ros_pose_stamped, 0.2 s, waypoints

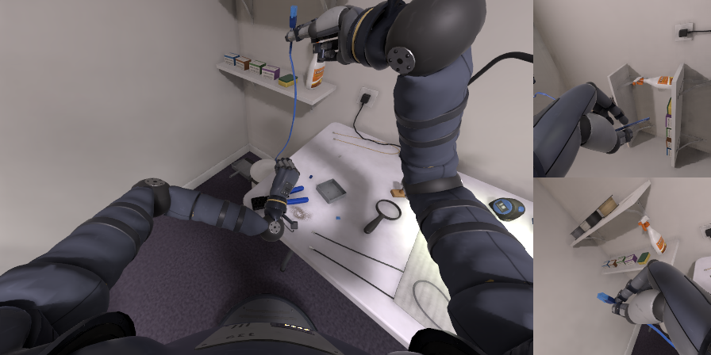R 544 -33 1244, 46 85 -26, 88 -48 0, 0, tips 15 40 125, 18 52 126, 6 45 63, -10 44 56, -22 42 50. L 559 -29 892, 95 27 -12, -28 68 -68, 0, tips 15 -36 124, 16 -58 125, 7 -44 74, -10 -41 65, -22 -39 59. Base. Head 2 50. Camera 128 3 1323, 65 3 -76, 4 -100 0
right_pose: {position: {x: 0.5438, y: -0.0326, z: 1.2443}, orientation: {x: -0.683, y: -0.405, z: -0.523, w: 0.310}}
right_gripper: {position: 0.0000}
right_thumb: {thumb_x: 0.0148, thumb_y: 0.0402, thumb_z: 0.1254}
right_index: {index_x: 0.0178, index_y: 0.0518, index_z: 0.1259}
right_middle: {middle_x: 0.0063, middle_y: 0.0447, middle_z: 0.0626}
right_ring: {ring_x: -0.0104, ring_y: 0.0435, ring_z: 0.0561}
right_little: {little_x: -0.0220, little_y: 0.0421, little_z: 0.0505}
left_pose: {position: {x: 0.5586, y: -0.0291, z: 0.8917}, orientation: {x: -0.369, y: 0.652, z: -0.155, w: 0.644}}
left_gripper: {position: 0.0000}
left_thumb: {thumb_x: 0.0146, thumb_y: -0.0356, thumb_z: 0.1242}
left_index: {index_x: 0.0159, index_y: -0.0576, index_z: 0.1255}
left_middle: {middle_x: 0.0066, middle_y: -0.0435, middle_z: 0.0740}
left_ring: {ring_x: -0.0103, ring_y: -0.0407, ring_z: 0.0649}
left_little: {little_x: -0.0215, little_y: -0.0387, little_z: 0.0594}
base: {forward: 0.0000, left: 0.0000, turn_left: 0.000}
head: {pan: 0.041, tilt: 0.865}

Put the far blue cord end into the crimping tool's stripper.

right_pose: {position: {x: 0.5436, y: -0.0326, z: 1.2445}, orientation: {x: -0.683, y: -0.405, z: -0.523, w: 0.310}}
right_thumb: {thumb_x: 0.0182, thumb_y: 0.0545, thumb_z: 0.1207}
right_index: {index_x: 0.0191, index_y: 0.0384, index_z: 0.1212}
right_middle: {middle_x: 0.0064, middle_y: 0.0447, middle_z: 0.0626}
right_ring: {ring_x: -0.0106, ring_y: 0.0437, ring_z: 0.0561}
right_little: {little_x: -0.0217, little_y: 0.0421, little_z: 0.0504}
left_pose: {position: {x: 0.5567, y: -0.0307, z: 0.8906}, orientation: {x: -0.369, y: 0.652, z: -0.155, w: 0.644}}
left_thumb: {thumb_x: 0.0148, thumb_y: -0.0357, thumb_z: 0.1244}
left_index: {index_x: 0.0152, index_y: -0.0581, index_z: 0.1258}
left_middle: {middle_x: 0.0066, middle_y: -0.0435, middle_z: 0.0738}
left_ring: {ring_x: -0.0097, ring_y: -0.0407, ring_z: 0.0660}
left_little: {little_x: -0.0214, little_y: -0.0388, little_z: 0.0597}
